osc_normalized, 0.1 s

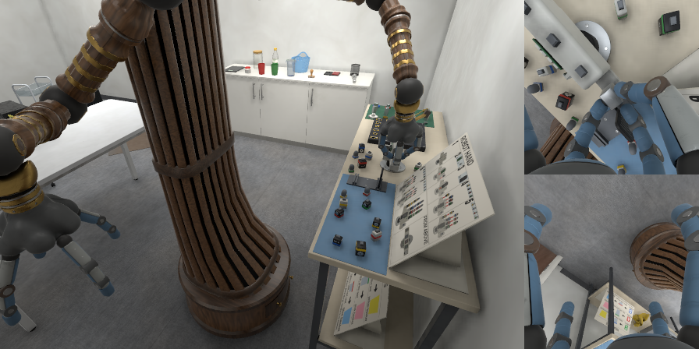R 50 -640 980, 0 0 -100, 0 100 0, 195, tips 0 -110 179, 109 0 179, 0 109 179, -109 0 179. L 644 269 893, 8 26 -96, 99 5 9, 20, tips 0 18 178, 140 0 161, 0 -21 178, -33 0 178. Base. Camera 581 -784 1448, -37 74 -56, 90 43 -3

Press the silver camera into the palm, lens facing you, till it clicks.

[0.000, 0.000, 0.000, 0.000, 0.000, 0.000, -1.00, 0.000, 0.000, 0.000, 0.000, 0.000, 0.000, 0.000, 0.000, 0.000, 0.000, 0.000, 0.000, 0.000, 0.000, -0.026, 0.000, 0.000, 0.000, 0.95, 0.000, 0.000, 0.000, 0.000, 0.000, 0.000, 0.000, 0.000, 0.000, 0.000, 0.000, 0.000, 0.000, 0.000, 0.000]
